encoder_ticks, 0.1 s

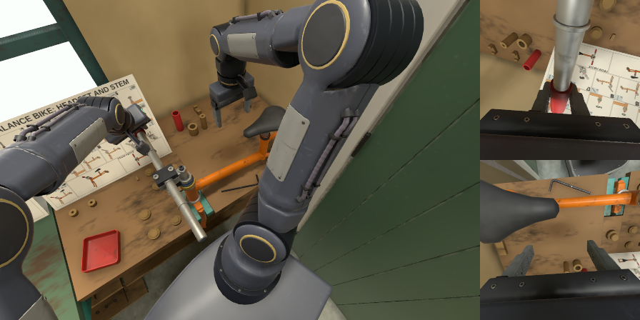R joints -12 1 -41 106 -19 64 -5, 331 -422 1020, 0 0 -100, 28 96 0, 90. L joints -50 57 -11 73 -12 32 37, 533 -223 991, 41 -36 -84, 27 93 -26, 30. Torso joints 511. Base. Camera 17 -57 1512, 34 -43 -84, -78 -62 0
1907,2061,1581,3256,1835,2778,1988,90,1482,2692,1927,2876,1914,2411,2474,30,511,0,0,2048

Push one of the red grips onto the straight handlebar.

1907,2061,1582,3255,1835,2778,1988,90,1460,2667,1915,2931,1910,2387,2493,18,511,0,0,2048
